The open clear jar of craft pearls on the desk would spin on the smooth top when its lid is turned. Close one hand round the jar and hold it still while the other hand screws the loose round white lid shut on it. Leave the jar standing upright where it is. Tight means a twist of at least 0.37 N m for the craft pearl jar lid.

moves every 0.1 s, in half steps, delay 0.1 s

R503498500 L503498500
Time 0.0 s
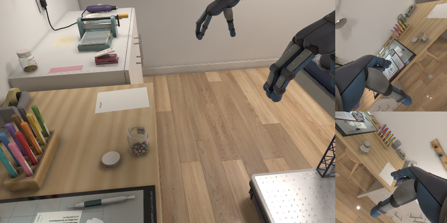C538 R529564420500600500400500492081t513490603i518589604m503590605r489590602e613462414 L542546319500600500600500508081t513510603i518411604m503411605r489410602e636461341

R494506497493502501500 L489506506500502500500
R482516493482504501500 L466518517500506500500
R465530487469508503500 L436532530500512500500
R449542480462510504500 L411546541500514500500
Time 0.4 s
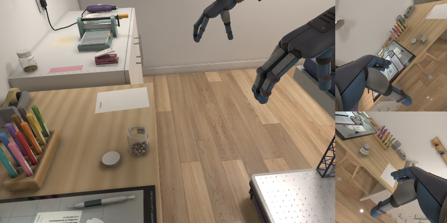C538 R527567419499600491400499495081t513490603i518589604m503590605r489590602e610463416 L537549321500600500600500505081t513510603i518411604m503411605r489410602e632461341

R441548477459512507500 L397556547500514500500
R438550474458512506500 L392558548501516501500
R439552476458512506500 L395558548500516503500
R441552474458512506500 L395558548500514503500
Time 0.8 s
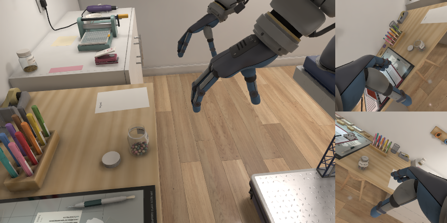C538 R513577412494592462400495504081t513490603i518589604m503590605r489590602e591470423 L515561331501600500600499493081t513510603i518411604m503411605r489410602e607465341

R442552473458512506500 L395560548500516500500
R442554470458512506500 L395562548500516500500
R442554470458512506500 L397564547500516503500
R443554469458512506500e424586537 L397564547500514503500
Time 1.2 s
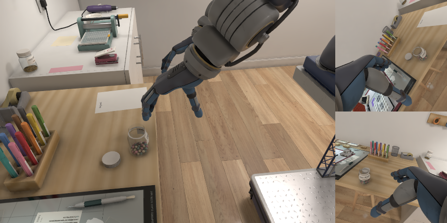C538 R500589406487576436401494514081t513490603i518589604m503590605r489590602e572483430 L492574341501600500598499482081t513510603i518411604m503411605r489410602e584476341

R443554466458512506500e429594537 L400566544501514501500
R443556466458512506500 L401570545501516501500
R446556463458512506500 L404574542500516500500
R449556460458512506500 L407578542499516501500
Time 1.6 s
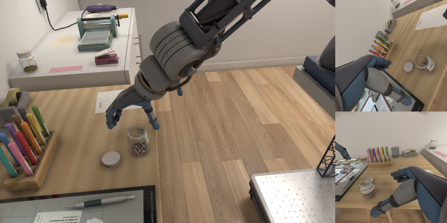C538 R487600398478552418403497524081t513490603i518589604m503590605r489590602e557502437 L470590351501600500596500471081t513510603i518411604m503411605r489410602e564494343

R455554460458512506500 L415580539500514503500
R462552459458512506500 L429580531501514501500
R472542463463510506500 L450570521501514501500
R482530470472508503500 L472556511500510503500
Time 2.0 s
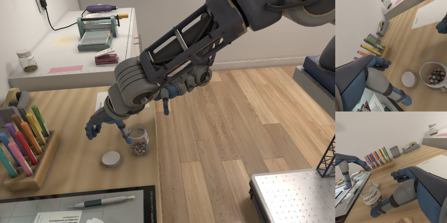C538 R477611389469524408405502532081t513490603i518589604m503590605r489590602e547526440 L454607358501600500592499460081t513510603i518411604m503411605r489410602e549520347

R492516483483506503500 L487534504500506503500
R499506493493502501500
L500500500
hold
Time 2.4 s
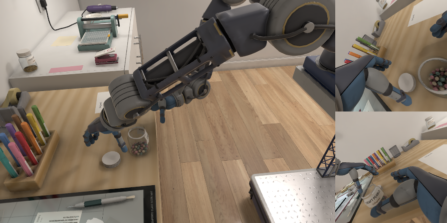C538 R475614386466513407406504535081t513490603i518589604m503590605r489590602e544536440 L451614359500600500590500457081t513510603i518411604m503411605r489410602e546531346

L503498500
hold
R501496499
R504494499
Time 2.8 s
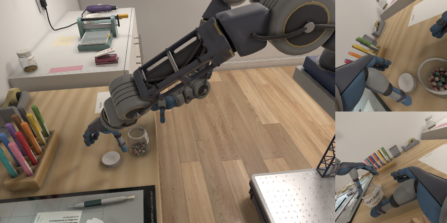C538 R475614386466513407406504535081t513490603i518589604m503590605r489590602e544536440 L451614359500600500590500457081t513510603i518411604m503411605r489410602e546531346

hold
hold
R500500497 L501500499t500499500i500501500m500501500r500501500
R493506479 L501514499t500489501i500512501m500512500r500512500
R484514459 L501528499t500491501i500510501r500512500
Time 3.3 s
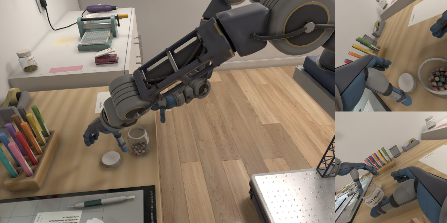C538 R476613386466513407406504535081t513490603i518589604m503590605r489590602e544536439 L451614359500600500590500457081t513510603i518411604m503411605r489410602e546531346

R480516446 L500536497t500493500i500506500m500505500r500505500
R477514441 L500534497t500499500m500499500r500503500
R477510441 L501532499t500489501i500506501m500503500
R480508443e492522469 L501528501t500497500i500502500m500504500
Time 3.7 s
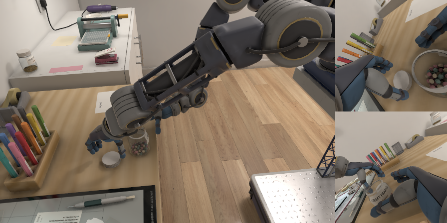C538 R471617376466513407406504535081t513490603i518589604m503590605r489590602e542541432 L450621359500600500590500457068t513501604i518421605m503420605r489420602e545537346

R486506455 L501522501t500490500i500505500m500502500
R490504467 L501514499t500503500i500499500m500501500
R497500483 L501506499i500498500
R500498494
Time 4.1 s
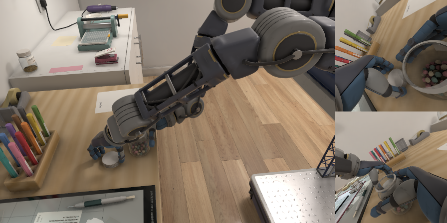C538 R468619366466513407406504535081t513490603i518589604m503590605r489590602e540545426 L450626359500600500590500457056t513493605i518426606m503423605r490422602e544541345

L503498500
hold
Rt500505501i500495501m500494500r500494500 Lt500497500i500505500m500506500r500506500
R499498496t500512501i500488501m500488500r500488500 Lt500491500i500511500m500512500r500512500
R497498492499502499500t500513501i500487501m500488500r500488500 Lt500491500i500511500m500512500r500512500
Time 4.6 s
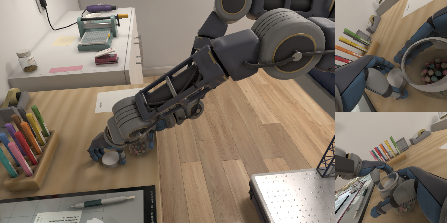C538 R467619365466513407406504535081t513491604i518587605m503588605r489588602e540545426 L450627359500600500590500457060t513497605i518425606m503425605r490424602e544541345

R500498492t500512500i500489500m500488500r500489500 Lt500491500i500511500m500512500r500512500
Rt500511500i500489500m500488500r500488500 Lt500504500i500512500m500500499r500511500
Rt500511500i500490500m500488500r500488500 Lt501486498i500507498m500504498r500503500
Rt500512500i500489500m500488500r500488500 Lt502466492i499513496m500507497
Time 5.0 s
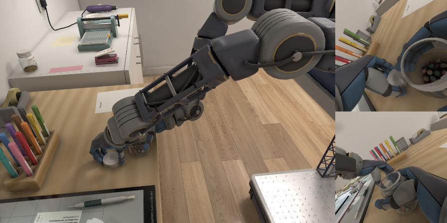C538 R467619364465513407407505535053t513506605i518571606m503572605r490573602e540545425 L450627359500600500590500457046t513494605i518437606m503435606r490440602e544541345

Rt500498500i500501500m500488500r500497500 Lt504453484i499519494m500511497
Rm500488500r500502500 Lt504457486i499522494m500513497e499504493
Rt501516498i500490498m500499499r500497499 Lt504457484i499528492m501519496r501508498e499504484
Rt503537491i499479496m500496497r500495499 Lt503461486i499527492m501518495e497506477
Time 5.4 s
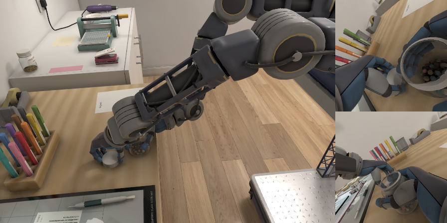C538 R467619364465513407407505535044t513507605i518568606m503560606r489567603e540545425 L450627359500600500590500457042t513488604i518435605m503433605r489438602e544541345

Rt504546483i499474493m500491495r500494499 Lt501468491i500522495m501515497r500506499
Rt503539485m500488495r501492499 L503496500t500468491i500520495e499504482
Rt502535487i500476493m501488495 L501484501t499467491m501513497
Rr501492499 L501470499
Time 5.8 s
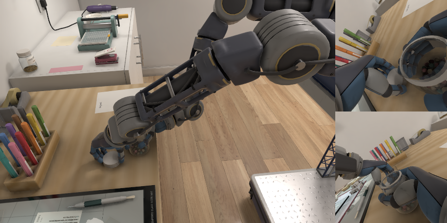C538 R467619364465513407407505535032t514518603i517563604m503561605r489566602e540545425 L450627359500600500590500457042t515490605i517436605m503435605r489442602e544541341

Rr500492499 L503454503
L503446500
L503440500
L504440501500496500500
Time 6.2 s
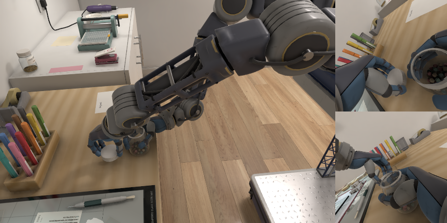C538 R467619364465513407407505535031t514518603i519562604m504560605r490565602e540545425 L450620359500600500590500457042t514490605i517436605m503435606r489442602e545535340

L507440504499478499500
L511442506499456499500
L516442507500438500500t499464490i500520495m501513496r501504499
L521448510500428500500
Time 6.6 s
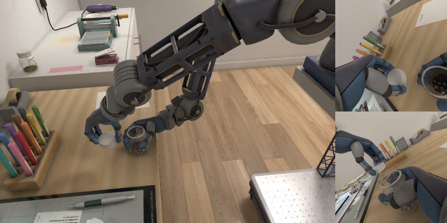C538 R467619364465513407407505535031t514518603i519562604m504560605r489565602e540545425 L451606360501600500596499472042t514490605i517436605m503435606r489442602e548523347

L533458516500424500500t499462488i500521494m501514495
L542470523500422500500t501459486i499523493m501516495r501505499
L548486526499422501500t502455483i499525492m501517494r501506498
Rt501534488i498478495r501491498 L549500527497422500500t503455483
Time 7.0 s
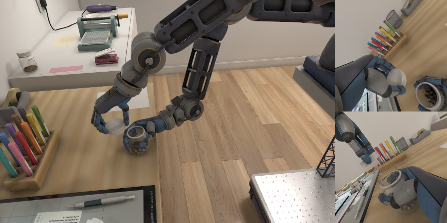C538 R467619364466513407407505535031t514518603i519562604m504560605r489565602e540545425 L458598363501600501597499525042t512490605i518437605m503435605r489441602e556516373

L545512523499422499500
L537520520499422499500r500506499
L528524514499422499500e497576528
R501498499 L517520509500426500500e477562491
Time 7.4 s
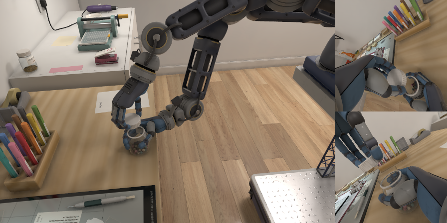C538 R467619364465513407407505535031t514518603i519562604m504560605r490565602e540545425 L466600367501600501568499574042t512490605i519437605m504435605r490441602e563528395

L508510500499434501500e469550469
L504502499500448500500
L501498499500470500500
R501498501
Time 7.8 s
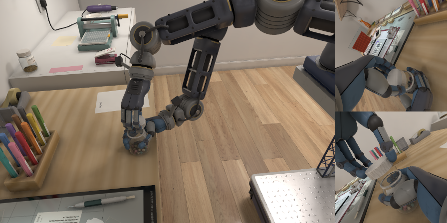C538 R467619364465513407407505535031t514518603i519563604m504560605r490565602e540545425 L468602369500600500527500596042t512490605i519437605m504435605r489441602e558539391

R501498501
L503498500t504455483
hold
hold
L503498500
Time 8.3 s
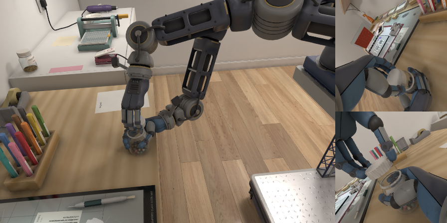C538 R467619364465513407407505535031t514518603i519563604m504560605r490565602e540545425 L468602369500600500522500598042t512490605i519437605m504435605r489441602e557540389

L504496499
hold
hold
R501498499500500503500 Lt505455483r501507498
R504500499499500507500 L501502501499500499500
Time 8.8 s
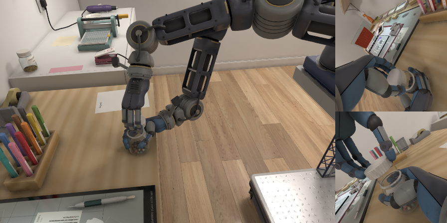C538 R467619364465513407407505535031t514518603i519563604m504560605r490565602e540545425 L469602369500600500522500598042t512490605i519437605m504435605r489441602e557540390

R507500501499500510500 L500508503497500497500
R506500500499500507500 L499510501497500494500
L499510501497500494500
L500510500
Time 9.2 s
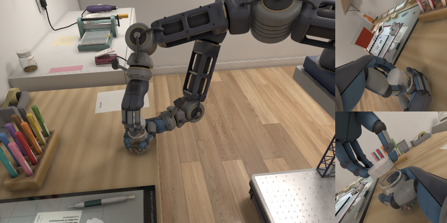C538 R467619364465511407406501535031t514518603i519563604m504560605r490565602e540547425 L468604369502600499522501598042t514490605i519437605m504435605r490442602e556543388

L501512499
L503510500
L503510500
L503508500
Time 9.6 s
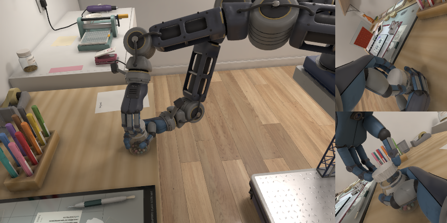C538 R467619364465510407406500535031t514518603i519563604m504560605r490565602e540547425 L468607369504600498522501598042t514490605i519437605m504435605r490442602e554546386

L501506499500504500500
Rt501533489i498477494m500489495 L501500501500524500500
L501500501500550500500
L503500503501572501500
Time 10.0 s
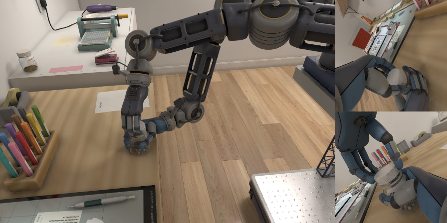C538 R467619364465510407406501535030t514518603i519562604m504560604r490564602e540547425 L468608369504600498525501597042t514490605i519437605m504436605r490442602e556544389

R503500500 L503500503501586501500
L503502503500592500500
L503502503499592501500
L504502501500588500500
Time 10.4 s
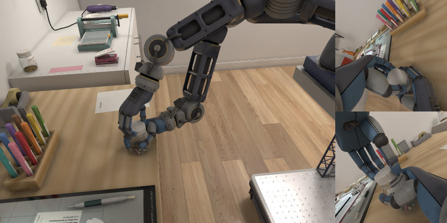C538 R467619364465510407406500535030t513518603i518562604m503559604r490564602e539547425 L468608370502600497577500564042t515490605i519437605m504436605r490443602e563527394

L506504503500586500500
L506504503500582500500
L507504501500580500500
L507504501501578499500t500455483i497525492m500517494r501505499e469488333
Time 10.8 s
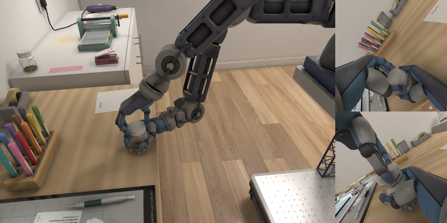C538 R467619364465510407407500535030t513518603i518562604m503559604r490564602e540547425 L468608370499600495600501506042t515490605i519437605m504436605r490443602e558510372

L507502501501580499500
L507502501501582499500e476540343
L507502499501586499500
L506500497503590500500
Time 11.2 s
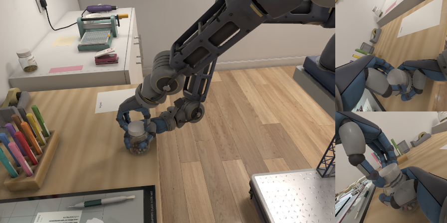C538 R467619364465510407407500536030t513518603i518562604m503559604r490564602e540547425 L469608371497600496587500450042t514490605i516437605m502436605r489442602e553511339

R503500500 L504500496503592500500
L506500494501588499500e479592465
L504500493501572499500
L503500494501552499500
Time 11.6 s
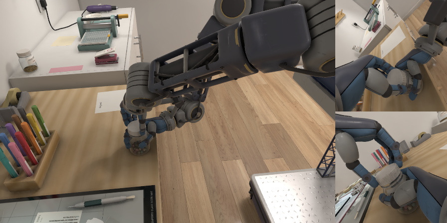C538 R467619364465510407407500536030t513518603i518562604m503559604r490564602e540547425 L470608371496600499539501408042t515490605i515437605m502436605r489442602e549528322

L503500494500526500500t499455483
L503500497500508500500
R501500499
hold
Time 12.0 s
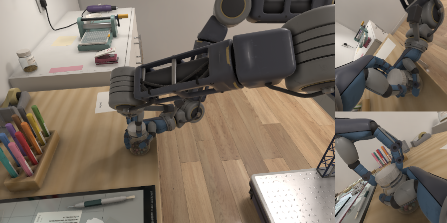C538 R467619364465510407407500535030t513518602i518562604m503559604r490564602e540547425 L470608370496600500516501401042t514490605i515437605m502436605r489442602e547536323

Lt498467491i501518496m501512496r501504499
R503500500m501489495r501492498 Lt499490499i500505499m501504499r500501500
L501500499500498500500t500501500i500499500m500499500r500499500
L501500499500496500500t500503500i499497500m500497500r500496500
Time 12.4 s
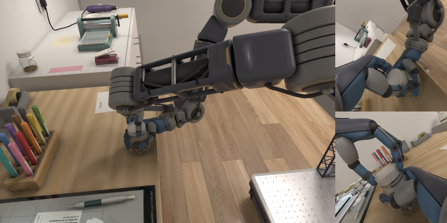C538 R467619364465510407407500536030t513518602i518562604m503559604r490564602e540547425 L470608370496600501516501401043t514491605i516436605m502436605r489442602e547536323

Lt500505499i499495500m500495500r500493500
L503500500500496500500t499509499i500488500m500487500r500485500
L501498501500492500500t499505500i501489500m501490500r500486500
L501496501500474500500t499501500i502496500m501496500
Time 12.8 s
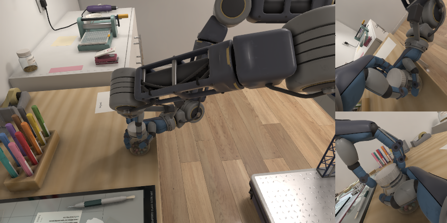C538 R467619364465510407407500535030t513518602i518562604m504559604r490564601e540547425 L470609370496600501518501402056t514497604i515429605m502429605r489434602e547535323

L501496501499452501500t499497500m501501500r500497500
L500498503499426501500m500502500
L499498504500408500500
L499498504500404500500
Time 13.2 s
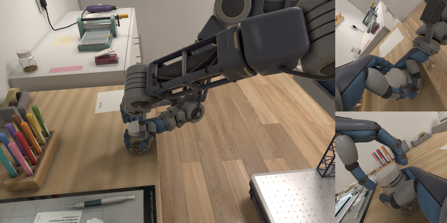C538 R467619364465510407406500535030t513518602i518562604m504559604r490564601e540547425 L470609371496600499550501413060t513497604i517425605m503425605r489425602e550525322

L499498501500408500500
R501500501 L497496500500414500500
L496494499499420501500
L497494500499422501500e527498665
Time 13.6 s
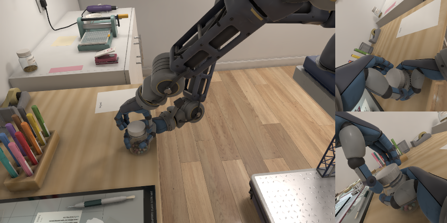C538 R467619364465510407406500535030t513518602i518562604m504559604r490563601e540547425 L470609371499600497593500463059t513497604i517425605m503425605r489425602e554510345

R503500500 L497496500500420500500
L497496500501416501500e531550656
R501500499 L499496501500412503500
Rt503532489 L499498499500404503500e525596619
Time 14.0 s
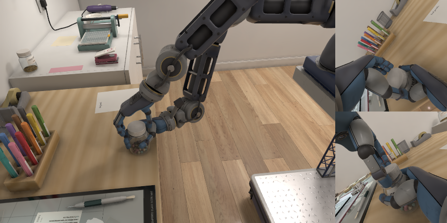C538 R467619364465510407406500535030t513518602i518562604m504559604r490564601e540547425 L469608370500600498598500521059t513497604i517425605m503425605r489425602e560513378

L501498504500404503500
L503500503500416503500
L504500501500442503500
L504500499500472500500
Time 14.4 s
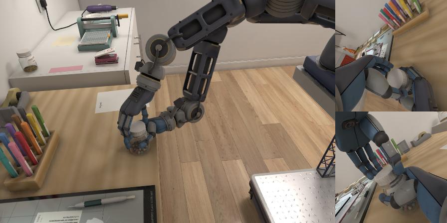C538 R467619364465510407406500535029t514518602i518562604m504559604r490563601e540547425 L468608370499600498564502577059t513497604i517425605m503425605r489425602e563531396

hold
hold
R503500500
hold
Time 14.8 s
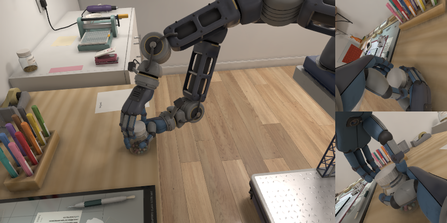C538 R467619364465510407406500535030t514518602i518562604m504559604r490563601e540547425 L469608370499600498554502584059t513497604i517425605m503425605r489425602e562535396

L501498499
L500498497
hold
hold
hold
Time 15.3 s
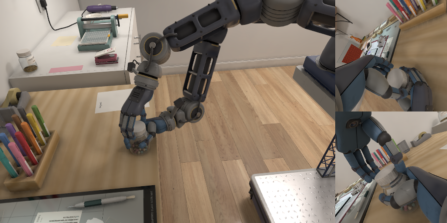C538 R467619364465510407406500535030t514518602i518562604m504559604r490563601e540547425 L468608369500600498554502584059t513497604i517425605m503425605r489425602e562535396

L501498499t500493500i500505500m500505500r500504500
hold
Lt500494500i500505500m500505500r500504500
Lt500499500i500505500m500505500r500505500
Li500505500m500505500r500505500
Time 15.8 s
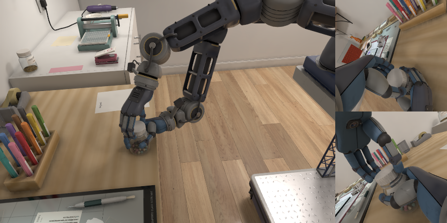C538 R467619364465510407406500535030t514518602i518562604m504559604r490563601e540547425 L468608369500600498554502584051t513493604i517430605m503430605r489429602e562535395

Li500505500m500505500r500505500
Li500505500m500505500r500505500
Lt500490500m500501500r500505500
Lt502472496i500512498m500505499
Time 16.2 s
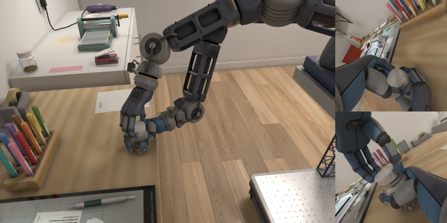C538 R467619364465510407406500535030t514518602i518562604m504559604r490563601e540547425 L468608369500600498554502584047t513494604i517435605m503435605r489435602e562535395

Lt504457488i500521495m501510497
L503498500501514501500t504455484i499524493m501513496
L503498500501538501500t504455483i499527491m501516495r500503500
L501498499500564500500m501517495
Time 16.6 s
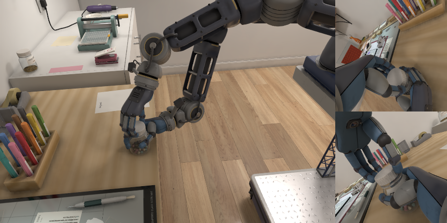C538 R467619364465510407406500535030t514518602i518562604m504559604r490563601e540547425 L468608369500600498555502584043t513490604i518435606m503434605r489438603e562534396

Rt501532490i498478495r500491498 L501500499500582500500t502462488i499523493m501515496
L503500500500588500500t502465490i499521495m500513497
R503500500 L504502501500588500500t502461487i499523494m500514496
L504502501500584500500t502455483i499527492m501516496
